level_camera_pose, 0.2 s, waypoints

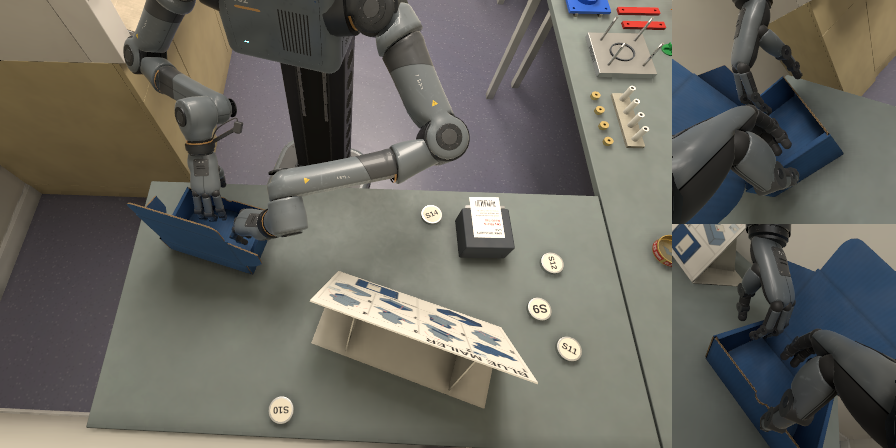R -301 910 483, 0 100 -5, 3 -5 -100, 80, tips 17 -2 124, 28 95 125, 6 95 125, -17 95 121. L -204 935 401, -2 100 1, 96 3 -29, 29, tips 17 -24 123, 26 -69 124, 6 -69 125, -15 -70 121. Base. Camera 1020, -1 91 41, 100 1 0
R425728371500600495503495400080t500500500i500500500m500500500r500500500 L449734350498600501596503471029t500500500i500500500m500500500r500500500 B500500500

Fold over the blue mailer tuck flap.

R419730363494600495547498412080i500499501 L453715349495599514600505497030
